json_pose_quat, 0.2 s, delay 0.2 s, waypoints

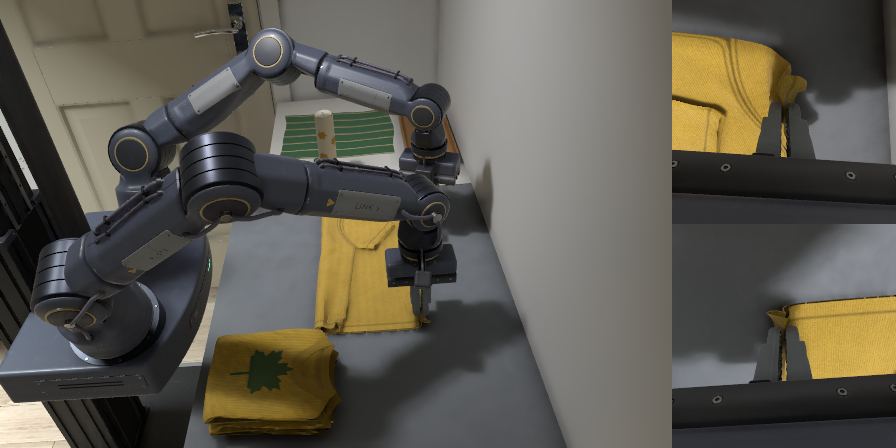R 593 -142 809, 1 0 -100, -100 0 -1, 4. L 645 114 837, 3 0 -100, 92 -40 3, 5. Base. Camera 495 -839 1538, -4 79 -61, 100 -1 -8
{"right": {"position": [0.593, -0.142, 0.809], "rotation": [0.002, -0.707, 0.707, -0.005], "gripper": 0.004}, "left": {"position": [0.645, 0.114, 0.837], "rotation": [0.007, 0.837, 0.547, 0.013], "gripper": 0.005}, "base": [0.000, 0.000, 0.000]}

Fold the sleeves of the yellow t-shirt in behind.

{"right": {"position": [0.588, -0.142, 0.815], "rotation": [0.010, -0.707, 0.707, -0.013], "gripper": 0.000}, "left": {"position": [0.632, 0.113, 0.852], "rotation": [0.013, 0.803, 0.595, 0.020], "gripper": 0.004}}
